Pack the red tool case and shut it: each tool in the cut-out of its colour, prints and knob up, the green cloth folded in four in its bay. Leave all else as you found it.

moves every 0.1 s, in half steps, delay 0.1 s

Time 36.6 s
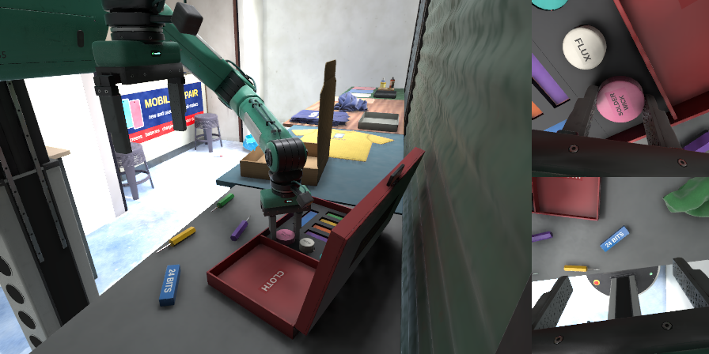C524 R460530355501600500463500407110e431406300 L510608402500600500402501479047e476529485

hold
hold
hold
L496494500500500500500
L497480499
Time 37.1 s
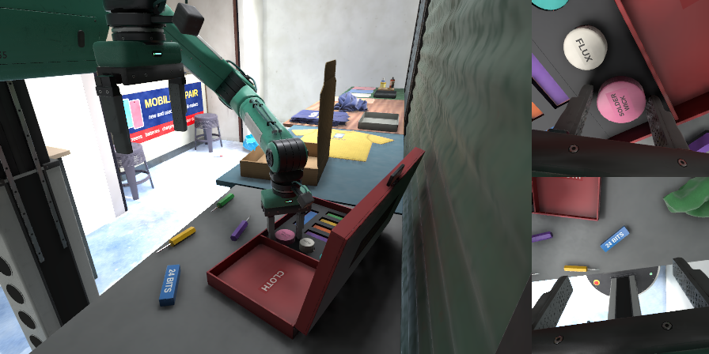C524 R460530355501600500463500407110e431406300 L510609402500600500402500479058e476529485

L497454497
L492426496
L471430485496502500500
L437462468490502497500e495500508
L411490456489502498500
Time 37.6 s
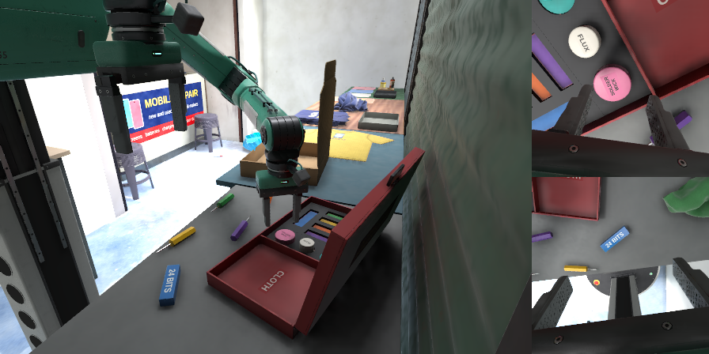C524 R460530355501600500463500407110e431406300 L506595399500600498402500480058e477527488

L405498452489504498500
L405502452489504498500
L407502451486504497500
L407502451486504497500
L406502454487504499500
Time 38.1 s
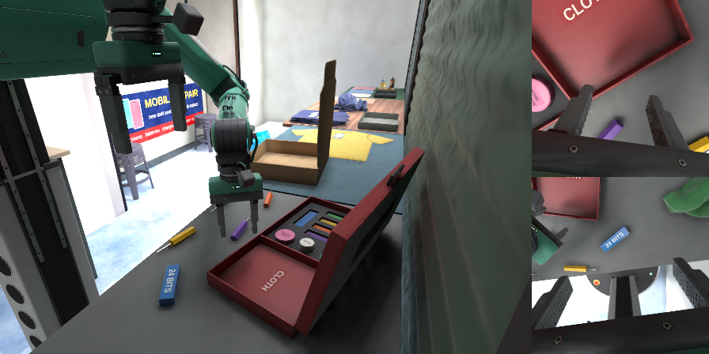C524 R460530355501600500463500407110e432405300 L480595387503599486402500483058e471533488

L405502452487504499500
L407502451489504498500
L411502456489504498500
L421500461489502498500
L438500470491502499500
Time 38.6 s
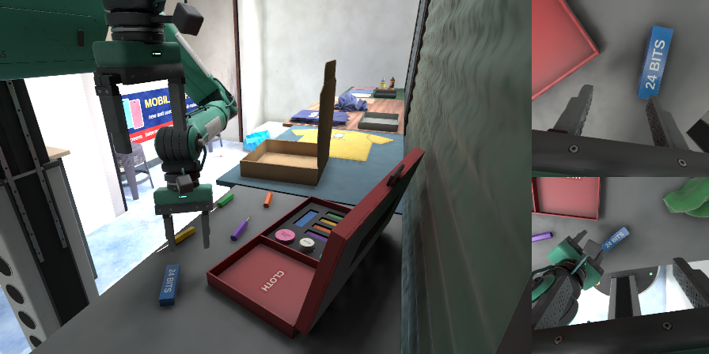C524 R460530355501600500463500407110e432406300 L456596376504597475401500486058e462542482

L458500479494502500500
L477500489
hold
hold
hold
L498498501499500498500
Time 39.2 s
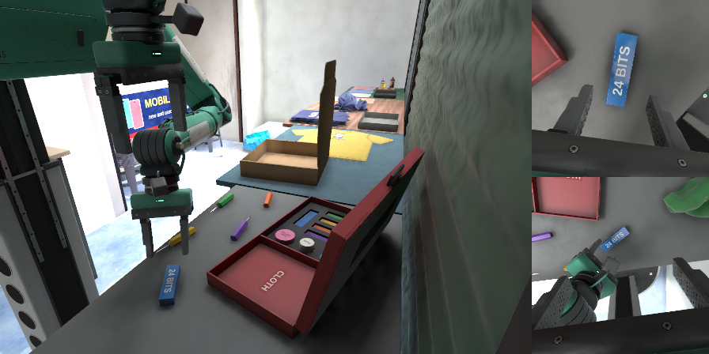C524 R460530355501600500463500407110e432406300 L448596372503596471401499487058e457545480

L499500498
L500512489
L503526480
L503540473e502506471
L505548473e500508470
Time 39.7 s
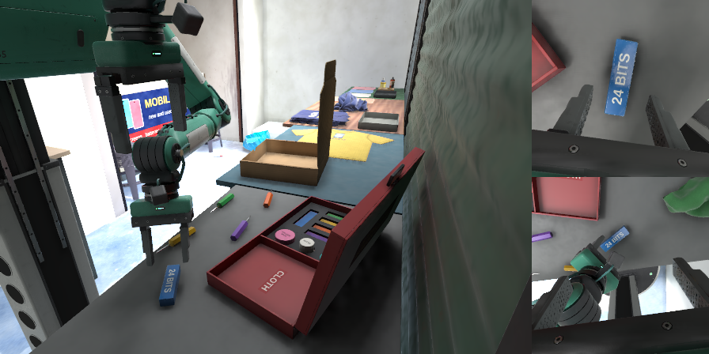C524 R460530355501600500463500407110e432406300 L448600369504596471401500487058e457546478

L505542479
L500532489500502500475
L499516496
L497504499499500498500
L498498501
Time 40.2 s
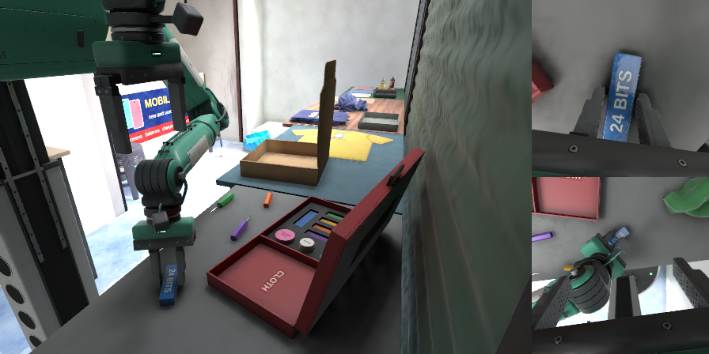C524 R460530355501600500463500407110e431406300 L449609365504596471401500487033e456548473

L498498501500498500500
hold
L498498501
L498498501500500500485
hold
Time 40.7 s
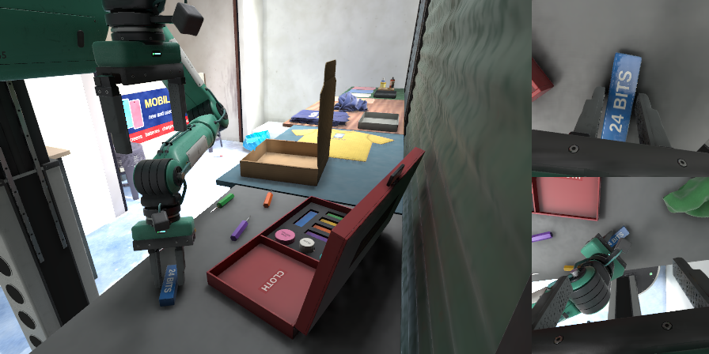C524 R460530355501600500463500407110e431406300 L449609365504596471401500486033e455548473

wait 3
L498498501500500500490
hold
hold
L498482501
L501460504500502500500
L519438516500506500500
L535428532500512500500
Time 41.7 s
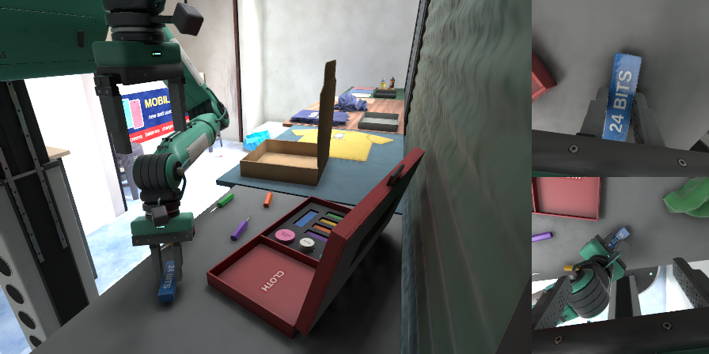C524 R460530355501600500463500407110e431406300 L450605365504596471401500487026e457547473

L559444550500518500500
L575472564500522500500
L582490572500524500500
L584496571500526500500
L584498571500526500500
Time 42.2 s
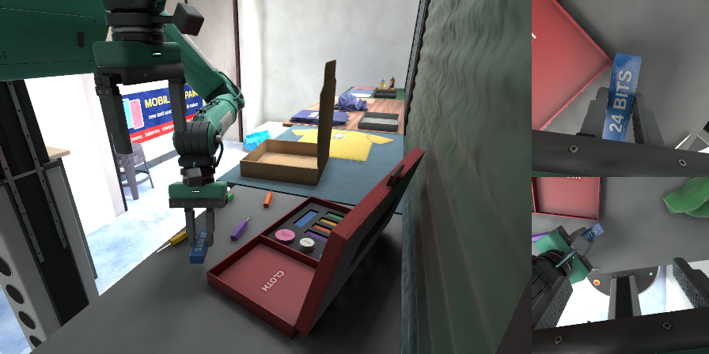C524 R460530355501600500463500407110e431406300 L466594378499595470400500504026e468536487

L582498570502526499500
L582496572502526499500
L584496571500526500500
L584498571500526500500
L582498572500526500500
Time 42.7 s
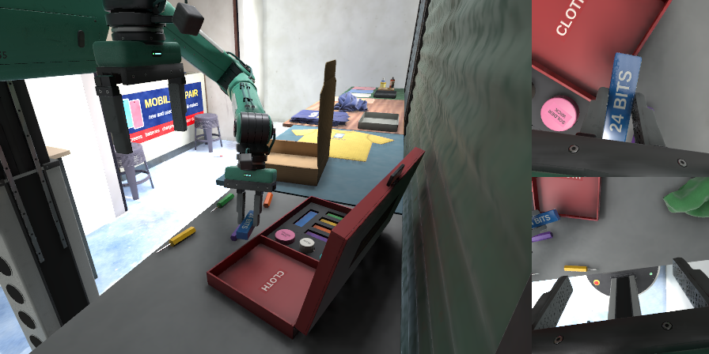C524 R460530355501600500463500407110e431406300 L490594397492596472404500529026e475522502

L582496572502526499500
L582498570502526499500
L582498570500526500500e517470506
L580500571500524500500
L569512560502522499500
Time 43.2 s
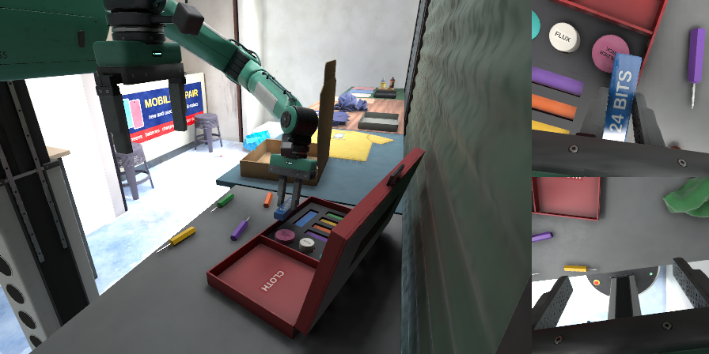C524 R460530355501600500463500407110e431406300 L514594416485596475414500551026e479512508

L554528546501518497500
L529534526499510498500
L510528509
L498516501502500499500
hold
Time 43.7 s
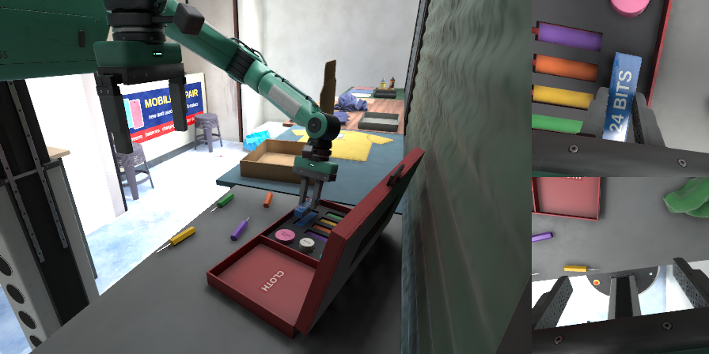C524 R460530355501600500463500407110e431406300 L527601426482595476421501561026e480512505

hold
hold
L497508497
L496518495
L494520496
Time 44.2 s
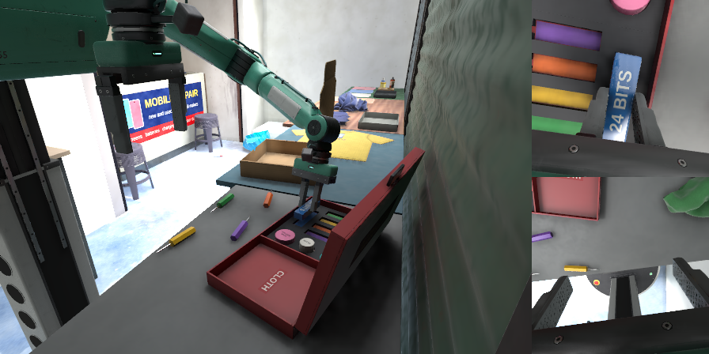C524 R460530355501600500463500407110e431406300 L527602426482596477421500561026e480513504

L497518497
L497516499
L497512499
L497508499
hold
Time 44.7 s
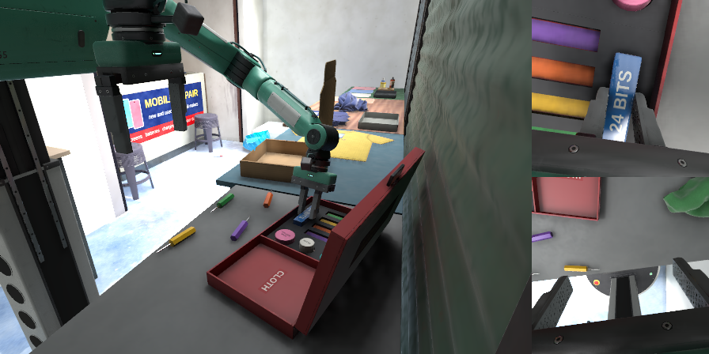C524 R460530355501600500463500407110e431406300 L526608426482596477421500561026e480516502

hold
L497502499500500500510
L497502499500500500509
hold
hold
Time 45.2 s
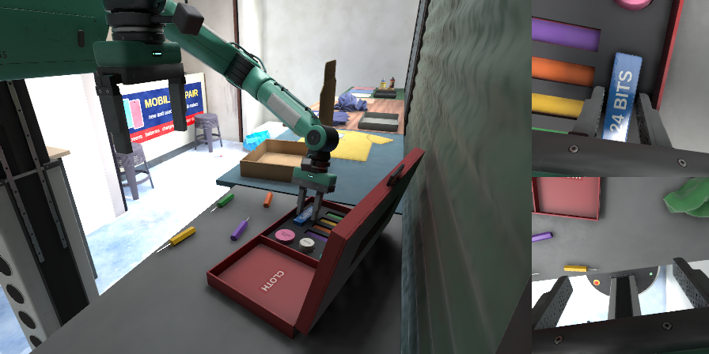C524 R460530355501600500463500407110e431406300 L526608426482596477421500561035e480516502

L497492499
L497478499
L497450499
L496422500
L480418510501498497518e502460540
L450438525505496496500
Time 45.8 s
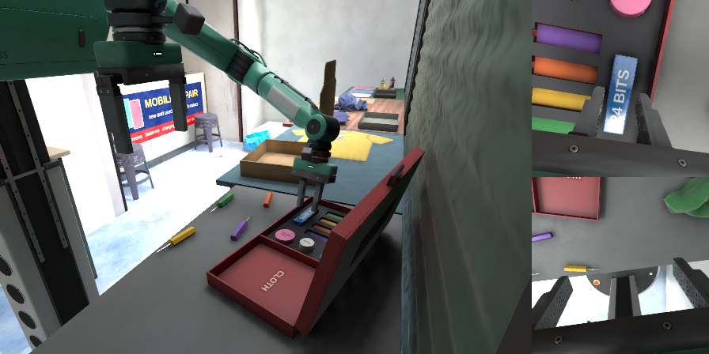C524 R460530355501600500463500407110e431406300 L526598426483596477421501561035e480512506

L424464537509494495500
L414486543511492494500
L408498545511490494500
L406502546512490493500
L406502546512492493500
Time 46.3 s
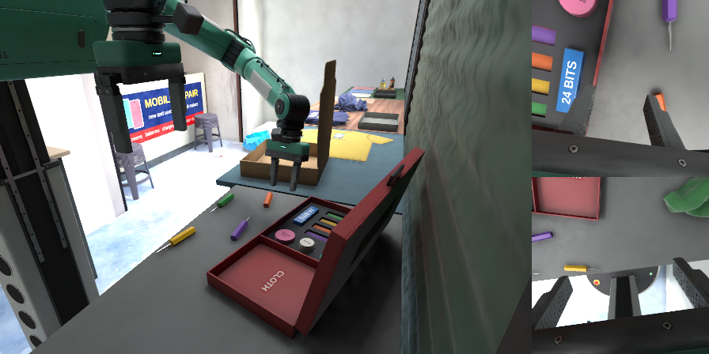C524 R460530355501600500463500407110e431406300 L507590436489598483417501556053e473503523

L406502546511492494500
L406502546511490494500
L406502546512490493500
L410500544513492495500
L419500541511492496500
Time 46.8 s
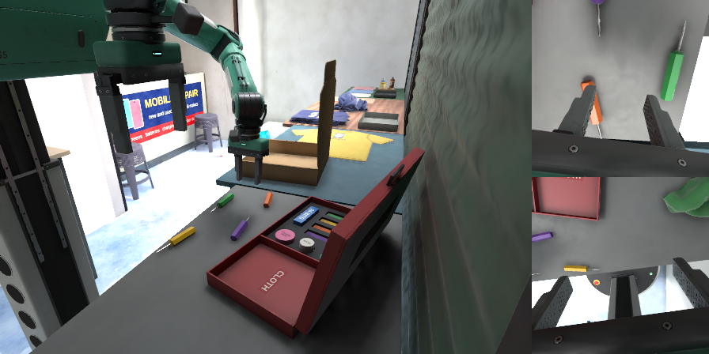C524 R460530355501600500463500407110e431406300 L483591449497600493412501548053e463498535

L437500530507494497500
L458500520506496498500
L476500511
hold
L496498500
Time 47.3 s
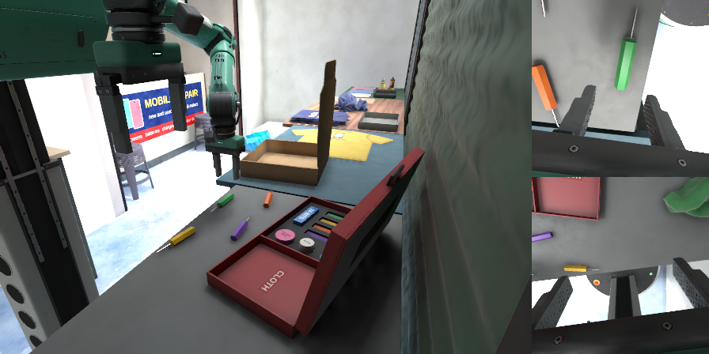C524 R460530355501600500463500407110e431406300 L468591457500600500410500544053e457495540

hold
hold
L496510495
L495526491e510518486
L491548486
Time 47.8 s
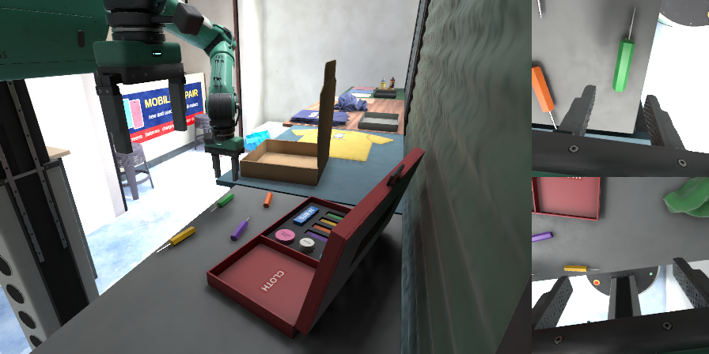C524 R460530355501600500463500407110e431406300 L468593457500600499410500544053e457496540

L490562485
L491562488
L493552494
L496536495
L497524499502500499475
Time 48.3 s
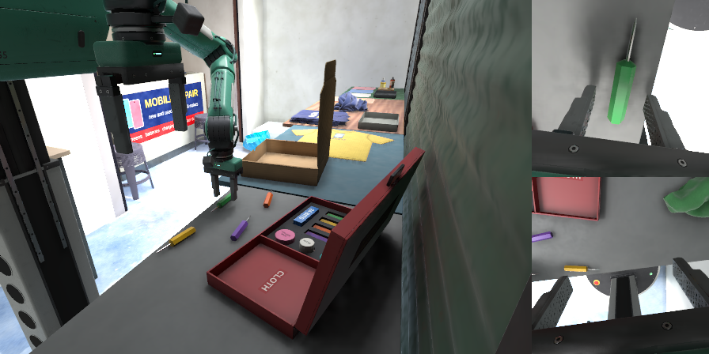C524 R460530355501600500463500407110e431406300 L466608454500600500410500544053e458505534

L497512499
L497502499500500500500
hold
hold
L497498499500498500485
hold
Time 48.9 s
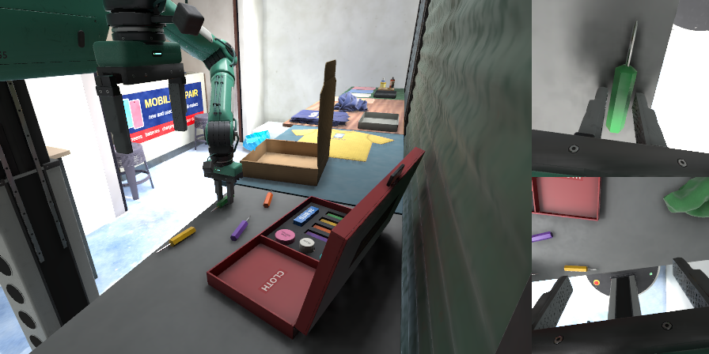C524 R460530355501600500463500407110e431406300 L466610454500600500410500544028e458507533

hold
hold
L498498501500500500492
hold
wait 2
L499482498
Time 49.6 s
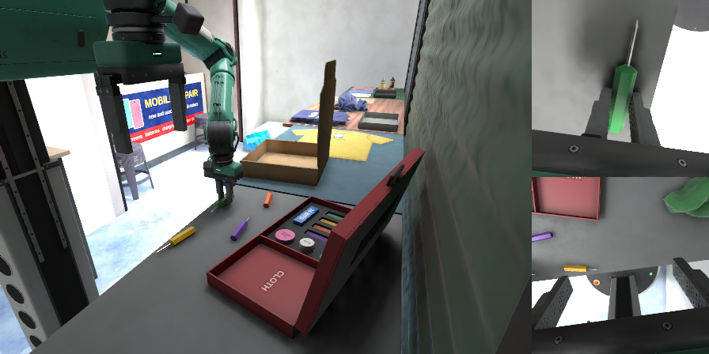C524 R460530355501600500463500407110e431406300 L466610454500600500410500543019e458507533

L499460498
L505432496500498500500
L514414493500492500500
L545420483500478500500
L574442475500464500500
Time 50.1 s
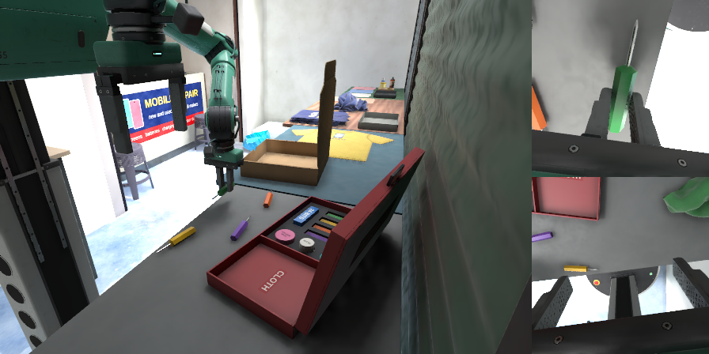C524 R460530355501600500463500407110e431406300 L468597453500600500409500541019e459501536

L593470469500456500500
L601488467500452500500
L603496466499452498500e537524456
L601498467499452498500
L601498467499452498500
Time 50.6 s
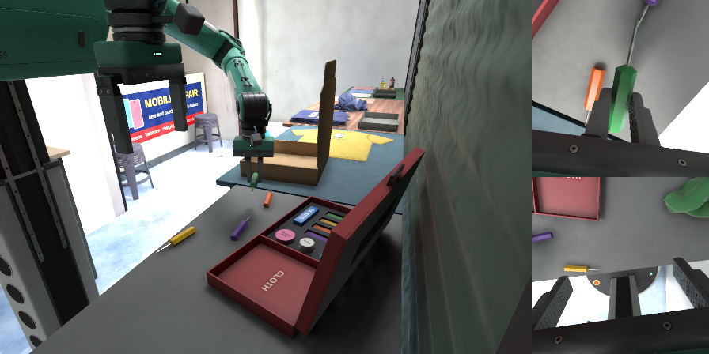C524 R460530355501600500463500407110e431406300 L493590445499600500400499502019e467504529

L601496467501452497500
L603496466501450497500
L601498467500452500500
L601496467500452500500
L601498467499452498500
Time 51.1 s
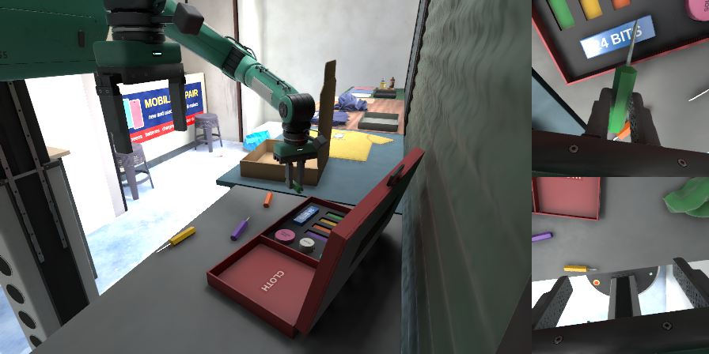C524 R460530355501600500463500407110e431406300 L521590436499600500410499457019e476511513

L599502467501452497500e540514419
L595510469501454497500e539510415
L572534475501466497500
L543556484499478498500
L519554493
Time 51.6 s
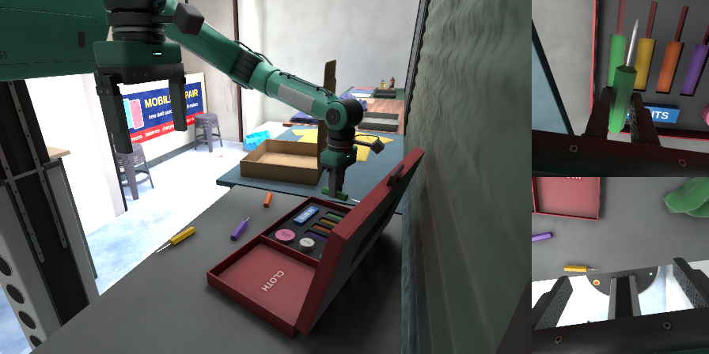C524 R460530355501600500463500407110e431406300 L547594427499600500435499424019e485516492

L504536499501498497500
L496516501501500497500
hold
L498498501
hold
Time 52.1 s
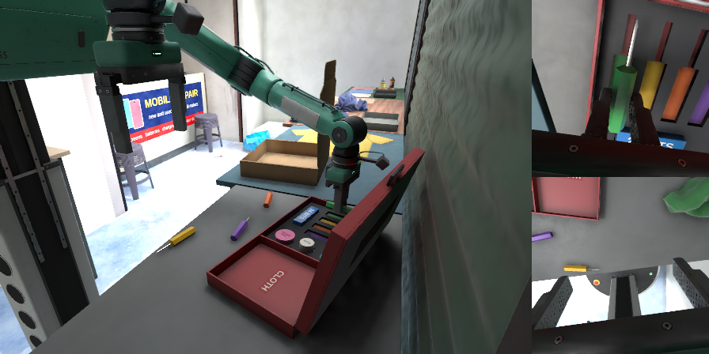C524 R460530355501600500463500407110e431405301 L549602426500600500439500421019e484519487

hold
L500506500
L501516502
L500520500
L500518500
